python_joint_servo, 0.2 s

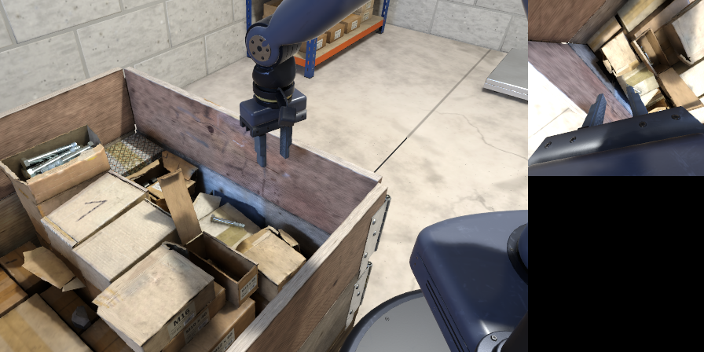R joints -46 50 83 -2 48 24, 399 348 415, 2 -2 -100, -41 91 -3, 40. Torso joints 220. Camera -232 443 884, 77 -10 -63, -11 -99 1
arm.servo_j([-0.811, 0.866, 1.445, -0.037, 0.835, 0.416])
arm.gripper.move(0.040)
torso.move(0.220)

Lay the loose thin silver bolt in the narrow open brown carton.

arm.servo_j([-0.809, 0.998, 1.367, -0.051, 0.775, 0.278])
